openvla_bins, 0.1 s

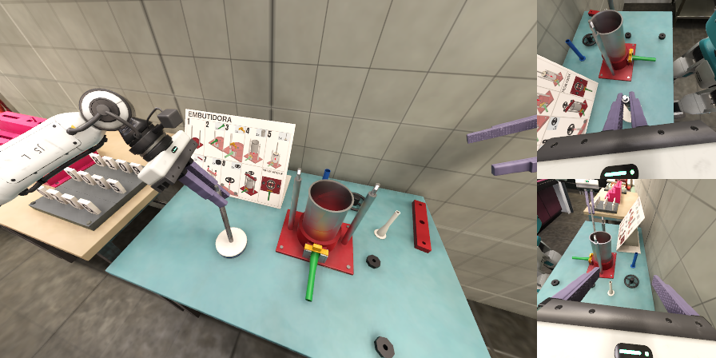R 494 -63 407, -76 22 61, 36 -63 68, 122. L -113 47 435, 57 62 54, -4 68 -73, 14. Base. Camera 562, 0 -73 -68

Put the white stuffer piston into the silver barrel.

128 128 128 128 128 128 244 130 121 122 128 128 128 0 128 128 128
